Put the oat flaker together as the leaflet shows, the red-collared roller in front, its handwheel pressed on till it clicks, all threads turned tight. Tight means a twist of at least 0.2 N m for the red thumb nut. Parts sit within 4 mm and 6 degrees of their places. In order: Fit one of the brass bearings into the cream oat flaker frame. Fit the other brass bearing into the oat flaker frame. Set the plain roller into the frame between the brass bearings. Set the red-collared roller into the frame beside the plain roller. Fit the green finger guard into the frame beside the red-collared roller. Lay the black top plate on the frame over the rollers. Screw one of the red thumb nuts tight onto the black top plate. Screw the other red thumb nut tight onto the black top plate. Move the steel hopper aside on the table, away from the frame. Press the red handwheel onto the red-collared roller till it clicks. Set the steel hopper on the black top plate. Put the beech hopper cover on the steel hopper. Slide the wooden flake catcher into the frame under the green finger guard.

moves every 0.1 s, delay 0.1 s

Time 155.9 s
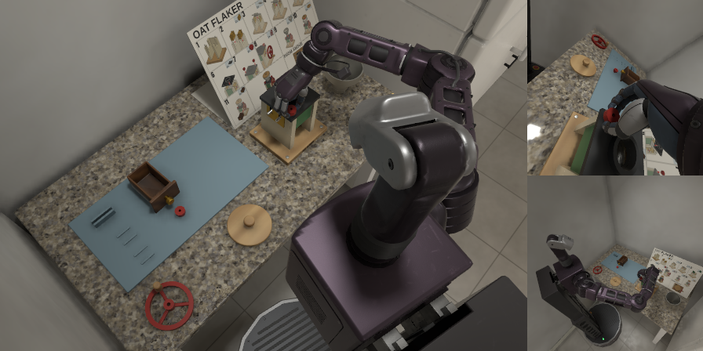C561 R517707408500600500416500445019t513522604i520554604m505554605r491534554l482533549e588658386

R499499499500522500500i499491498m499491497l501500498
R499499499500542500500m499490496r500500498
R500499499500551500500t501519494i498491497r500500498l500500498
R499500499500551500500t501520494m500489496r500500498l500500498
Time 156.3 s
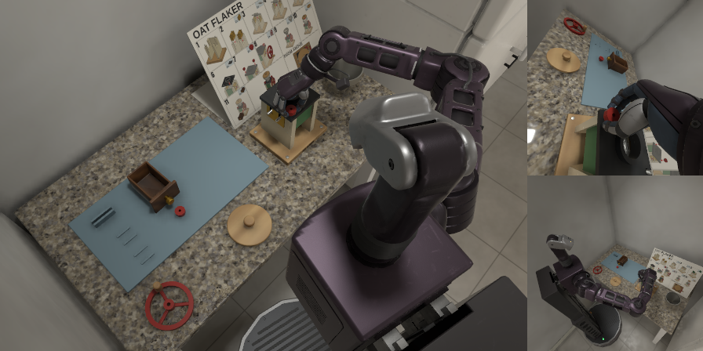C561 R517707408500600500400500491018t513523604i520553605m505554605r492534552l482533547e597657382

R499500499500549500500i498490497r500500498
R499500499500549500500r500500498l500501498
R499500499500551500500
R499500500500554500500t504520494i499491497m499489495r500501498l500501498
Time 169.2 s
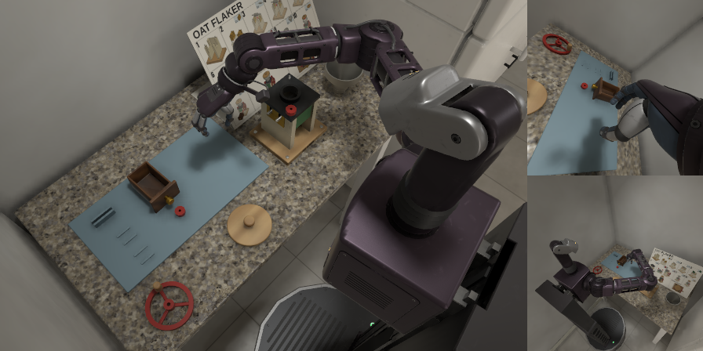C561 R469699388500600500410500455042t513512604i520566605m505567605r491534555l482533550e551657413

B498472574
B499474568
B499477560
B499481552
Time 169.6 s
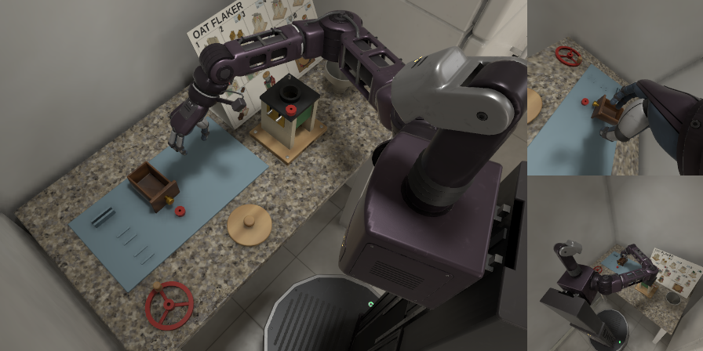C561 R458699377500600500422500438042t513512604i520566605m505567605r491534555l482533550e534657418

B498485541
B499489529
B499493517
hold
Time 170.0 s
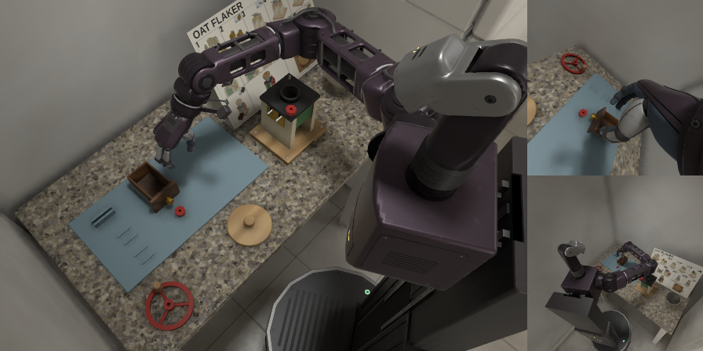C561 R452699370500600500429500430042t513512604i520566605m505567605r491534555l482533550e525657419

hold
hold
hold
hold
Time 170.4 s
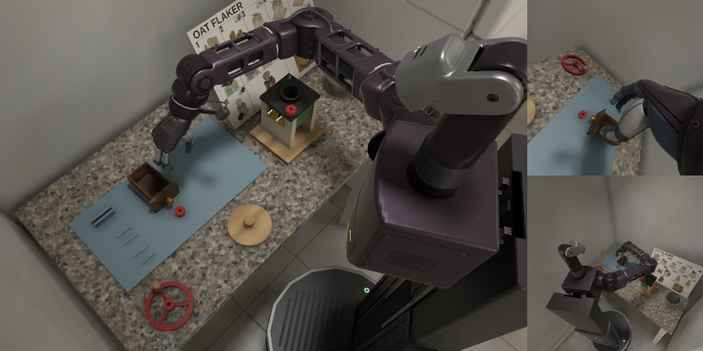C561 R452699370500600500429500429042t513512604i520566605m505567605r491534555l482533550e525657419

R498511494500493500500
R495523488500485500500
R493530485500481500500
R493530485500481500500
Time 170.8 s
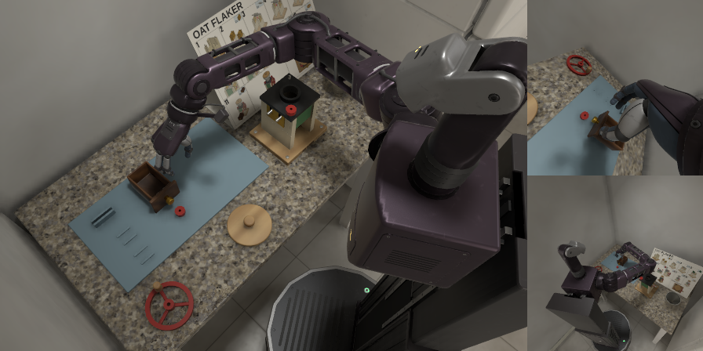C561 R451705367500600500439500421042t513512604i520566605m505567605r491534555l482533550e521661416

R494530486500481501500
R495529487500481501500
R496530488501481501500
R496529489501481500500
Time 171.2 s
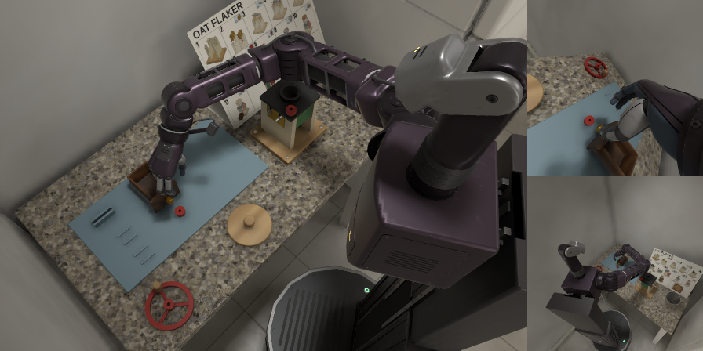C561 R448718362500600499463500407042t513512604i520566605m505567605r491534555l482533550e514668408

R496531490500481500500
R496529491500482500500
R498521494500487501500
R500511497501493501500
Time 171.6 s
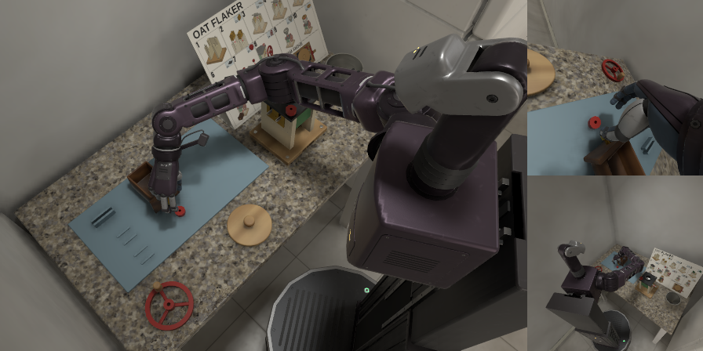C561 R446730359501600499488499401042t513512604i520566605m505567605r491534555l482533550e508674399

hold
hold
hold
hold
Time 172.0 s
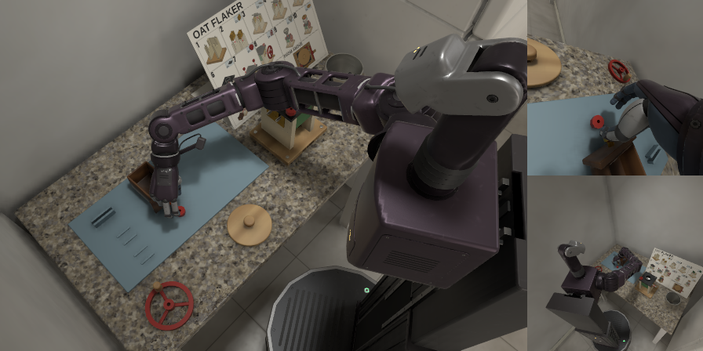C561 R446732359500600500491500400042t513512604i520566605m505567605r491534555l482533550e508674398

R500511499
R501522499
R501527499
R500524499
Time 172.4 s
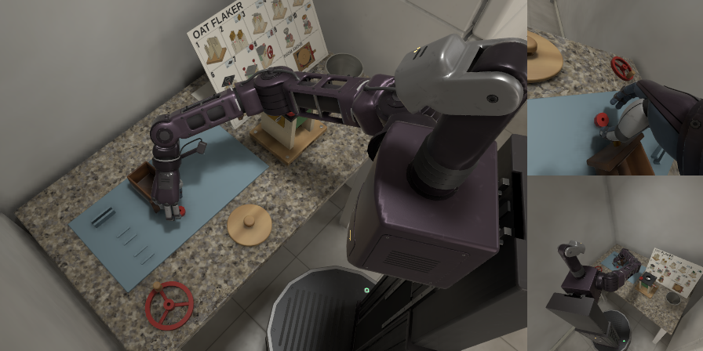C561 R446739359500600500491500400042t513512604i520566605m505567605r491534555l482533550e507677395

R501518499
R501510499
R501504499
hold
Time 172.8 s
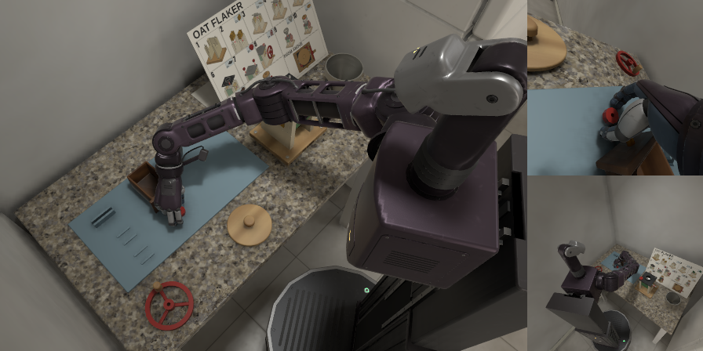C561 R446744359500600500491500400042t513512604i520566605m505567605r491534555l482533550e507680393

hold
Rt500505500i500495500m500495500
hold
Rt500505500i500495500m500495500
Rt500504500i500495500m500495500
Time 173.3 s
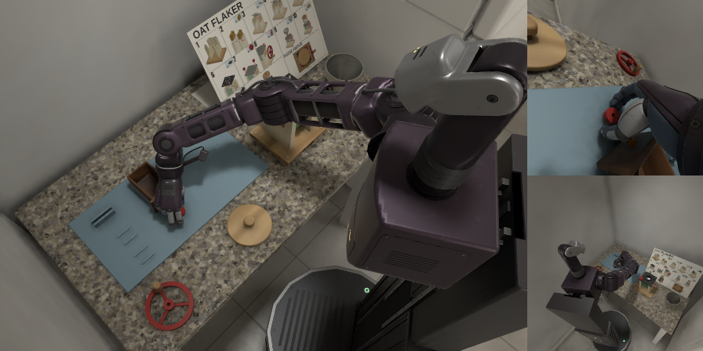C561 R446745359500600500491500400034t513516604i520562605m505562605r491534555l482533550e507680393

Rt500504500i500495500m500495500
Ri500495500m500495500
Rt499504500i500495500m500495500
Rt499504500i500495500m500495500
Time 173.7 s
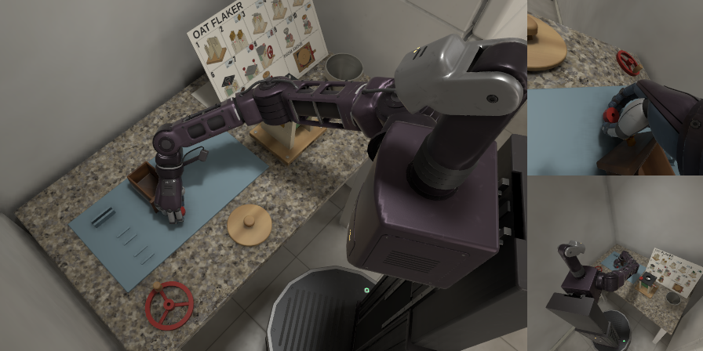C561 R446745359500600500491500400024t513520604i520556605m505556605r491534555l482533550e507680393

Rt500499500i500495500m500495500
Rt500502499i500499499m500499499
Rt501508498i499498499m500498498r500500499l500500499
Rt501514497i499497499m500497498r500500498l501500498
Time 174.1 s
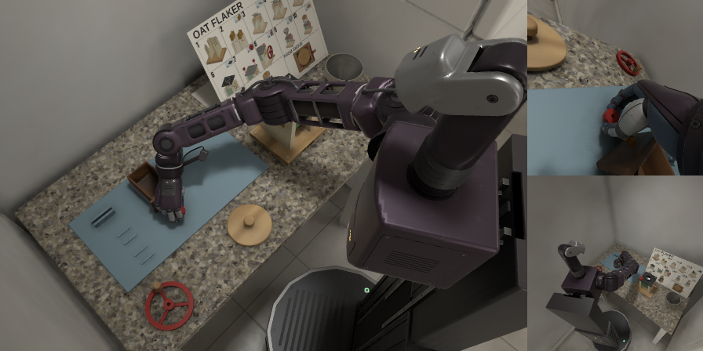C561 R446745359500600500491500400022t512519604i520553605m505554605r491534555l482533550e507680393

Rt501513497i499495499m500495498
Rr500500498l501500498
Ri499494498m499494498r500500498l501500498
Rr500500498
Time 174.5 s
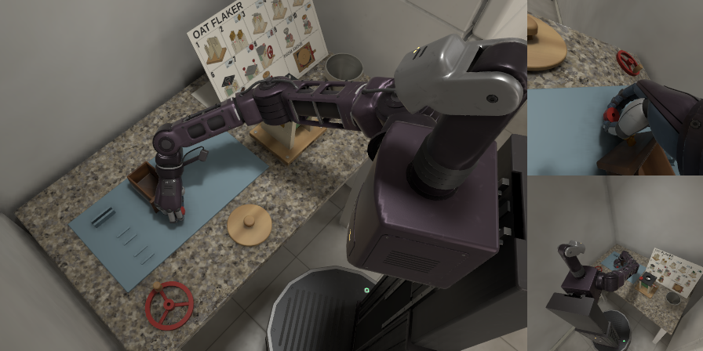C561 R446745359500600500491500400020t513522604i520554605m506555605r491534553l483533547e507680393

Rr500500498l500500498
R500498499
R500493499r500500498l500500498e499494504
R501486499
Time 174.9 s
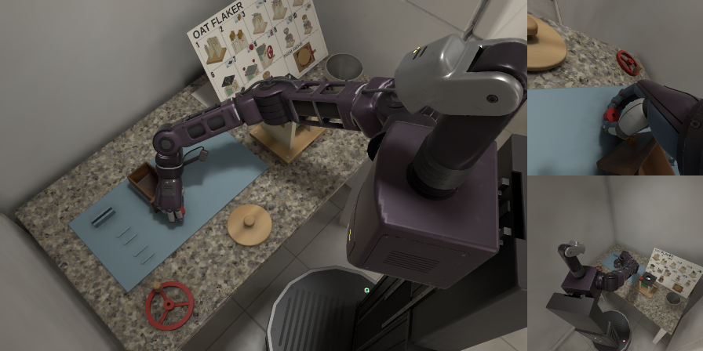C561 R446744359500600500491500400019t513522604i520553605m505554605r492534550l482533545e507679393

R501476499r500501498l500501498
R501468499
R500474499
R500483498500501500500
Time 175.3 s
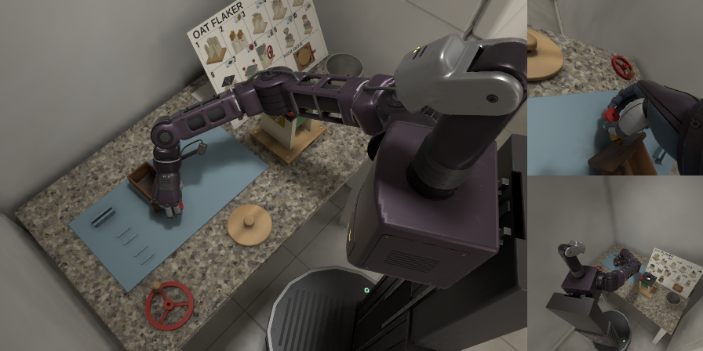C561 R446734359499600500491500400019t513522604i520553605m505554605r492535548l482534543e508674398

R496482497500506500500r500501499l500501499
R491475496500511500500
R483476494500514500500
R478483493500514500500
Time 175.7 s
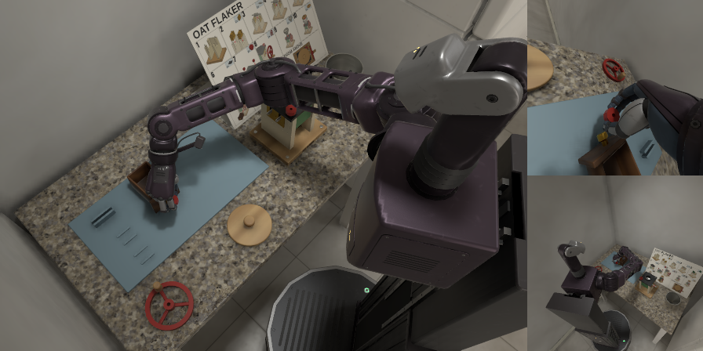C561 R444726358500600500481500402019t513522604i520553605m505554605r492536547l482535542e507671400

R483491494500509500500
hold
hold
hold
